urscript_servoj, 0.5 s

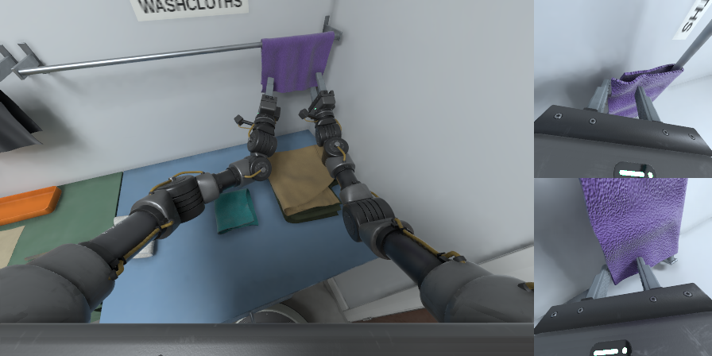R joints 46 1 -13 56 3 19 105, 845 -177 1088, 85 16 50, -48 -17 86, 46. L joints 58 -2 -77 57 57 -18 -67, 780 -7 1098, 90 -10 43, -44 -18 88, 45. Torso joints 713. Base. Head 0 50. Camera 127 0 1404, 64 0 -77, 0 -100 0
servoj([0.7951, 0.0106, -0.2199, 0.9813, 0.0490, 0.3317, 1.8287]) # right
rq_move(148) # right
servoj([1.0094, -0.0385, -1.3449, 1.0006, 0.9986, -0.3094, -1.1677]) # left
rq_move(152) # left
set_torso([0.713])
set_base([0.000, 0.000, 0.0000])
set_head([-0.0003, 0.8781])

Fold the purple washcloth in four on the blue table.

servoj([0.7930, 0.0107, -0.2197, 0.9842, 0.0491, 0.3306, 1.8283]) # right
rq_move(189) # right
servoj([1.0083, -0.0378, -1.3452, 1.0026, 0.9993, -0.3103, -1.1691]) # left
rq_move(193) # left
set_base([0.000, 0.000, -0.0001])
set_head([0.0020, 0.8781])
